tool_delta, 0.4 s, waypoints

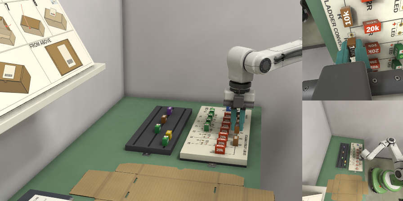R 283 487 1250, 0 100 0, -97 0 25, 15. Base. Camera 530, 0 30 95, 100 0 0

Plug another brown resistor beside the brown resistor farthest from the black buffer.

R499499502500500500485 B500500500
